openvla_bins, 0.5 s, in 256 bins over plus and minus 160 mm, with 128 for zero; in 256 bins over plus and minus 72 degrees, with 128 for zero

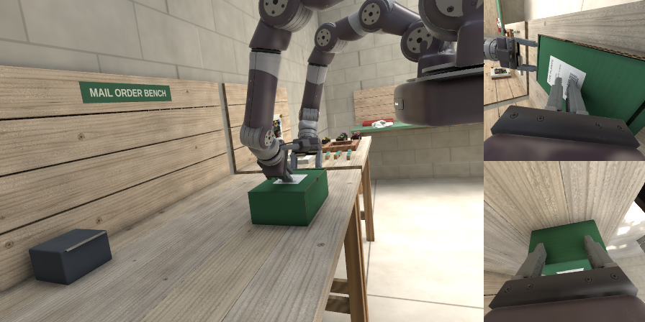R 220 40 1066, -12 93 -34, 89 -5 -46, 75. L 131 41 890, 43 46 78, -16 89 -43, 13. Base. Camera 301, -13 -98 -15

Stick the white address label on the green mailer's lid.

128 128 128 128 128 128 203 131 127 135 128 128 128 36 128 128 128
